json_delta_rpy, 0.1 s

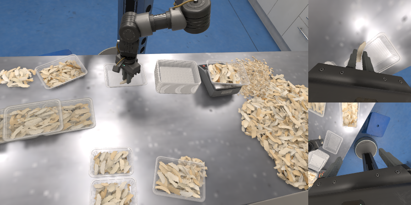R 411 52 418, 0 0 -100, 0 -100 0, 110. L 465 387 94, 6 4 -100, -16 -99 -5, 17. Camera 978 745 892, -51 -20 -84, -56 81 16

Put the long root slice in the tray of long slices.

{"left": {"position": {"x": 11.4, "y": 24.6, "z": 0.6}, "rotation": {"roll": 1.7, "pitch": -2.2, "yaw": 0.4}}}
